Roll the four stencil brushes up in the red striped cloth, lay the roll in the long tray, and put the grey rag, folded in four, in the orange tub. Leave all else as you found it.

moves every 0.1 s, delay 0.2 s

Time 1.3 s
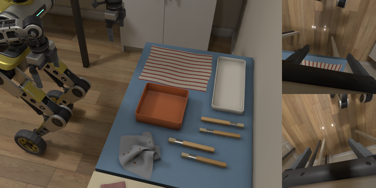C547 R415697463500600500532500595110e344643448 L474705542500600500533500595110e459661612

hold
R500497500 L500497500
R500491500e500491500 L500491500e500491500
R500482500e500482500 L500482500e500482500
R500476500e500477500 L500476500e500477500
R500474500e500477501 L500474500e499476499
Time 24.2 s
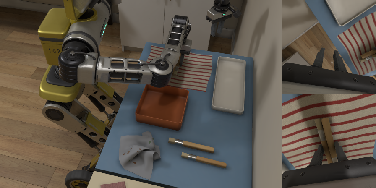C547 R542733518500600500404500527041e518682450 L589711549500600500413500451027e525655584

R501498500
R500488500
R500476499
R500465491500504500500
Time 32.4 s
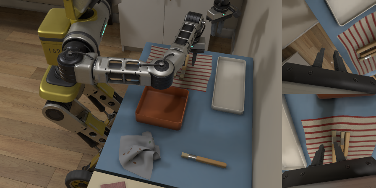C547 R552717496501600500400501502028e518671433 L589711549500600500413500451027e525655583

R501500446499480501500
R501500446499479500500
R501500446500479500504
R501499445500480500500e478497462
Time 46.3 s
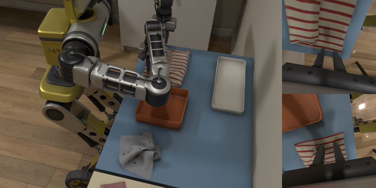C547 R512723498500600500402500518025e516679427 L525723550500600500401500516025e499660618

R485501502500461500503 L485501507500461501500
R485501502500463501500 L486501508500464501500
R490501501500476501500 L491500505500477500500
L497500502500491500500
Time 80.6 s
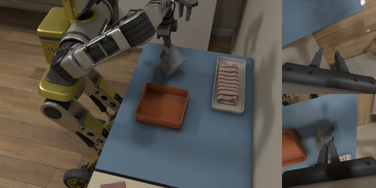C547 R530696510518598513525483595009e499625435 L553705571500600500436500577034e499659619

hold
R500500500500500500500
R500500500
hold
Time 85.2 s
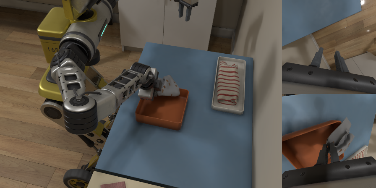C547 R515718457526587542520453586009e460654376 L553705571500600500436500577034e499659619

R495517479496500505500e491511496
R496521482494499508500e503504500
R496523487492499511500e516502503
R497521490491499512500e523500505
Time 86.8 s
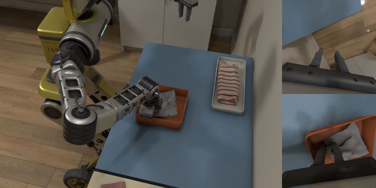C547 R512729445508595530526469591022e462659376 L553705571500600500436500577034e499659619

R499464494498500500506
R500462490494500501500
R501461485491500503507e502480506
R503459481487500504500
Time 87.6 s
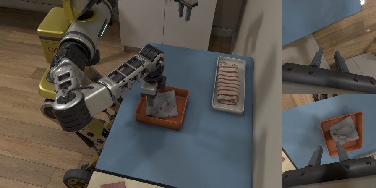C547 R512697434502600507527493596040e460645379 L553705571500600500436500577034e499659619

hold
hold
hold
hold
R500500500
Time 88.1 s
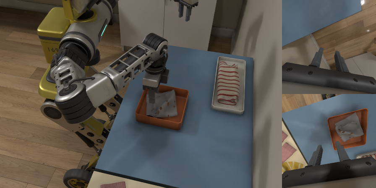C547 R513692431500600500527500596040e462643380 L553705571500600500436500577034e499659619

R501506507500501500500
R505518521500504500500e517493509
R508528532500506500497e528491515
R509533537500508500500e534493519
R509535539500508500496
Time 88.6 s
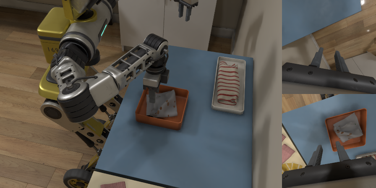C547 R514697437500600500531500595040e468640384 L553705571500600500436500577034e499659619

R509535540501508500500
R509535538501507500500
R508536533501506499500
R506537523500505499500
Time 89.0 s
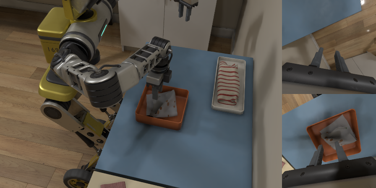C547 R518712453499600500541501591035e485640394 L553705571500600500436500577034e499659619

R503537512e519512513
R501533504e512512506
R500526501e507511501
R498516500e504507501
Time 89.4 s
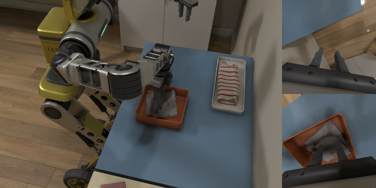C547 R520727461500600499546501589035e494645401 L553705571500600500436500577034e499659619

R494507501
R491502501500500500497
R489502501
R491495501
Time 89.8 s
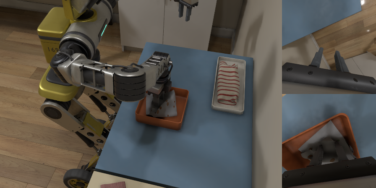C547 R518733462500600500546500589033e495647401 L553705571500600500436500577034e499659619

R494483500
R498471498
R500465497
R501463491500498500505e481484490
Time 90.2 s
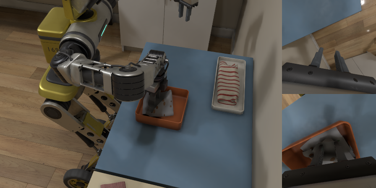C547 R515728462500600500546500589032e492644399 L553705571500600500436500577034e499659619

R503462482500497500500e476487485
R505462474500496500500e473491482
R506464470500495501500e473495481
R506467471500495501503e476497484
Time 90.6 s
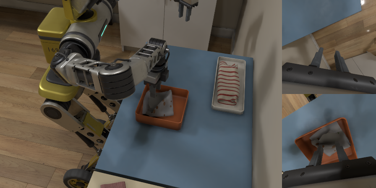C547 R516712457501600500544500590037e482638393 L553705571500600500436500577034e499659619

R505470474500496500500
R503478482500497500500
R501490491
hold
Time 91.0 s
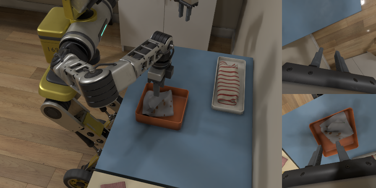C547 R519698445500600501538499593040e474638388 L553705571500600500436500577034e499659619

hold
hold
hold
R504516509500505500503
R508533519500511500504
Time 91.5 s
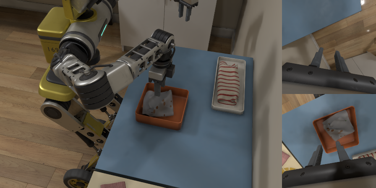C547 R519697444500600500537500593040e473638388 L553705571500600500436500577034e499659619

R510544524499513500500
R510545524500513500500e530507520
R508545518500510500500e526510517
R505542511500506499500e520514511
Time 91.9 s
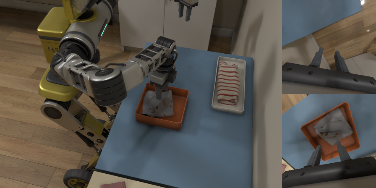C547 R522714453499600500552501585044e485640394 L553705571500600500436500577034e499659619

R504534504e513514505
R504526500e509512503
R505521498e506510501
R504517497501501500500e504507501
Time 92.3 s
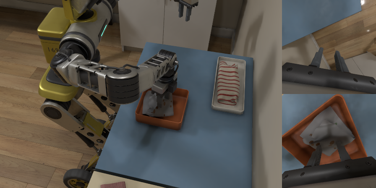C547 R524728455500600500557500582044e491646398 L553705571500600500436500577034e499659619

R504510495500505500500e501505499
R504503494500509500500e498503496
R504502492500512500500e497501496
R504502491500512500500
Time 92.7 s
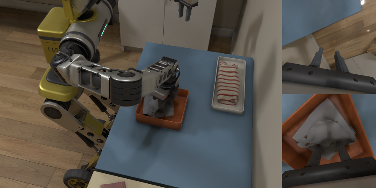C547 R526733454500600500562500578044e492648397 L553705571500600500436500577034e499659619

R504502491500512500500
R504499492500511500500
R502487495500508500500
R501473497500503500500
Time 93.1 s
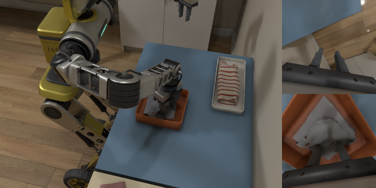C547 R528733450500600500574500567044e491648396 L553705571500600500436500577034e499659619

R499461496500498500500
R498457491500494500500
R495457483499489500500e477485489
R493459476499485500500e473488486
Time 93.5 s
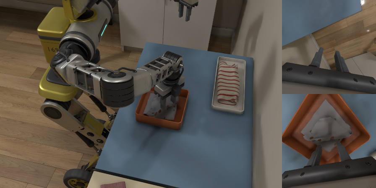C547 R528718448500600501574499568044e485643393 L553705571500600500436500577034e499659619

R493460473500483500500e472493485
R493461472500482501500
R493464474500483501500
R494469477500485500500
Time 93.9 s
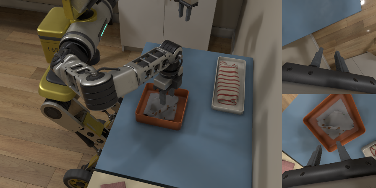C547 R525701437500600500556500583044e473640387 L553705571500600500436500577034e499659619

R496481486499491500500
hold
hold
hold
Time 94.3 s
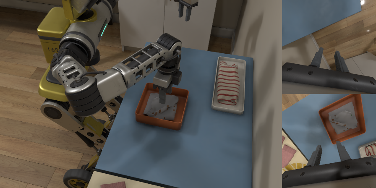C547 R523692431500600500543500590044e468640384 L553705571500600500436500577034e499659619

hold
R500500500
hold
hold
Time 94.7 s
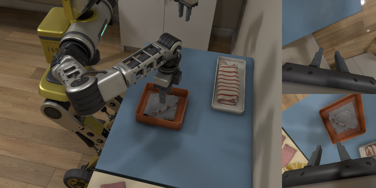C547 R523692431500600500543500590044e468640384 L553705571500600500436500577034e499659619

hold
hold
hold
hold
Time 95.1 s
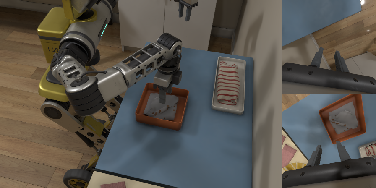C547 R523692431500600500543500590044e468640384 L553705571500600500436500577034e499659619

done
